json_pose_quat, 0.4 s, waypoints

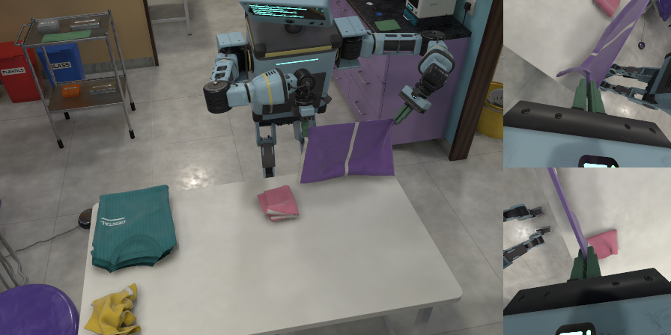R 411 -34 1066, 18 -1 -98, 98 -2 18, 3. L 402 336 1061, 4 -57 -82, -90 -38 22, 5. Base. Camera 1839 -432 2172, -75 10 -65, 17 98 -5
{"right": {"position": [0.411, -0.034, 1.066], "rotation": [0.067, 0.713, 0.695, 0.064], "gripper": 0.003}, "left": {"position": [0.402, 0.336, 1.061], "rotation": [0.244, 0.813, -0.498, 0.175], "gripper": 0.005}, "base": [0.000, 0.000, 0.000]}

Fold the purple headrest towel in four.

{"right": {"position": [0.447, -0.037, 1.040], "rotation": [0.064, 0.713, 0.695, 0.061]}, "left": {"position": [0.441, 0.336, 1.035], "rotation": [0.245, 0.820, -0.489, 0.170], "gripper": 0.007}}
